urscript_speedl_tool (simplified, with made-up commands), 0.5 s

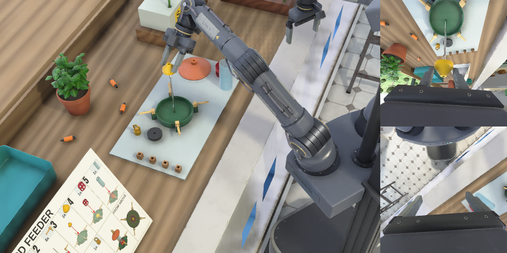R 333 1268 1482, 0 100 0, -87 0 -50, 110. L -151 1278 1357, -43 79 -44, 71 -1 -71, 47. Base. Camera 2536, -5 77 64, 100 6 0

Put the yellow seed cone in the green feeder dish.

right: speedl(in_tool([0.000, 0.000, 0.000, 0.00, 0.00, 0.00]), a=5)
right: rq_move(0)
left: speedl(in_tool([0.009, -0.001, 0.014, 0.00, 0.00, 0.00]), a=5)
left: rq_move(155)
set_base([0.000, 0.000, 0.000])
